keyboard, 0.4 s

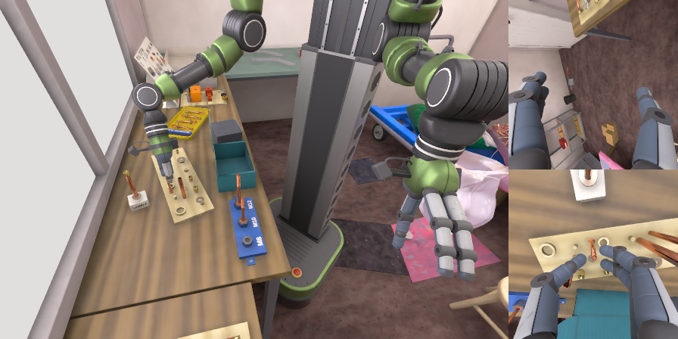R -266 512 560, -6 100 4, -44 -6 90, 19, tips 0 -19 146, 12 17 147, -12 17 146. L 260 329 194, -13 70 -70, 13 71 69, 126, tips 0 75 145, 12 -74 147, -12 -74 147. Base. Camera 601, 1 65 76, 100 -1 0

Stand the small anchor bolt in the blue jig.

R> x9 thumb 0 5 1 index 0 -8 -3
